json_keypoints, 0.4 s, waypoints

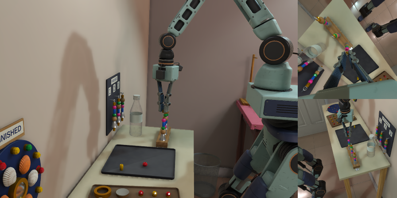R 447 -33 175, 0 1 -100, -90 43 0, 12. Base. Camera 341 1151 499, 14 -96 -24, -99 -15 4
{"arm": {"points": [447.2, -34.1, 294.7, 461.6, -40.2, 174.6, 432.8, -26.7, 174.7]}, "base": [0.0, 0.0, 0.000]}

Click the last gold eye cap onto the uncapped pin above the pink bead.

{"arm": {"points": [445.9, -37.5, 284.9, 454.9, -41.1, 164.9, 436.8, -32.5, 164.9]}, "base": [-0.4, -0.4, 0.000]}
